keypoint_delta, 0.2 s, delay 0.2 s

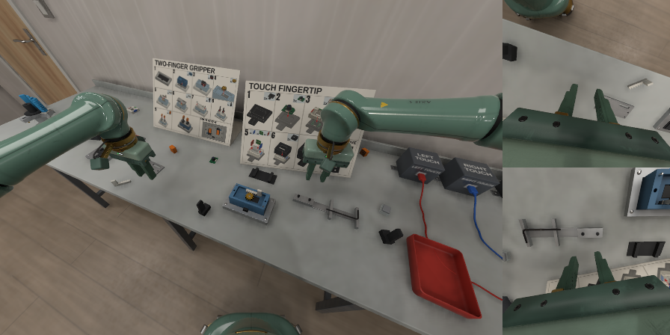R 194 399 321, 0 100 0, -99 0 17, 31. L -325 406 338, 0 100 0, -95 0 30, 32. Base. Head 0 48. Camera 503, 0 75 67, 100 0 0

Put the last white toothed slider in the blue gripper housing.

R500500500 L393509513497499476500500528 B500500500 E500500
